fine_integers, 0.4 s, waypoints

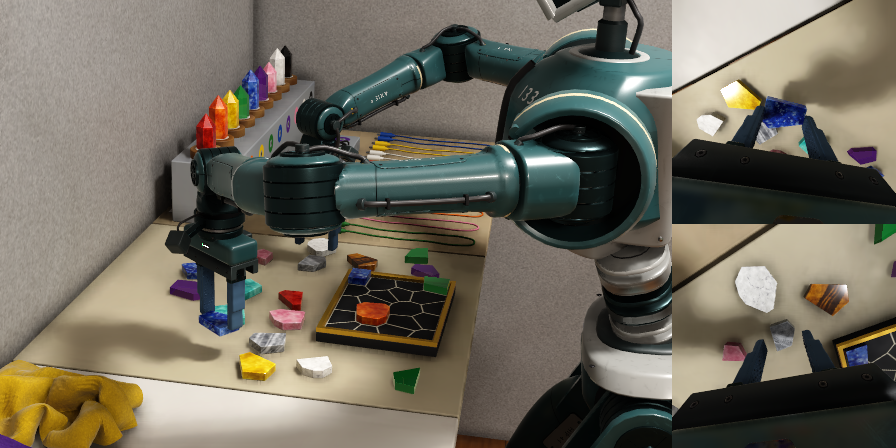R 472 -204 50, 0 1 -100, -99 15 0, 50. L 511 144 64, -1 0 -100, 84 -54 0, 54. Base. Camera 17 1420 715, 24 -91 -35, -96 -26 3
47244,-20390,4985,-20498,23730,56,5037,51066,14366,6423,27523,15112,-107,5403,0,0,0

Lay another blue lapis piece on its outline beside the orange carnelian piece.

47230,-20397,4991,-20511,23702,53,5037,43252,4303,7467,30445,7813,-165,4880,0,1,0
